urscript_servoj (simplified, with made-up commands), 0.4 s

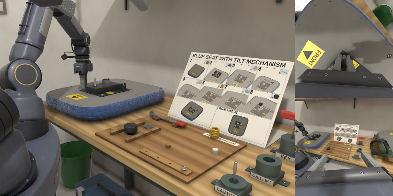R joints 28 -22 -22 100 44 95 79, 283 -345 416, 62 67 -41, 75 -66 5, 110. L joints 30 19 -36 94 2 53 94, 267 582 88, 0 0 -100, 39 92 0, 14. Torso joints 427. Base. Camera 248 -724 391, 24 93 -28, 97 -25 0
right: servoj([0.4834, -0.3848, -0.3911, 1.7380, 0.7692, 1.6658, 1.3866])
right: rq_move(0)
left: servoj([0.5158, 0.3239, -0.6199, 1.6454, 0.0285, 0.9192, 1.6441])
left: rq_move(222)
set_torso([0.427])
set_base([0.000, 0.000, 0.0000])

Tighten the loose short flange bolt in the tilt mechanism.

right: servoj([0.4833, -0.3843, -0.3920, 1.7396, 0.7690, 1.6652, 1.3845])
left: servoj([0.4315, 0.3445, -0.7330, 1.6518, 0.0869, 0.9105, 2.3035])
left: rq_move(254)
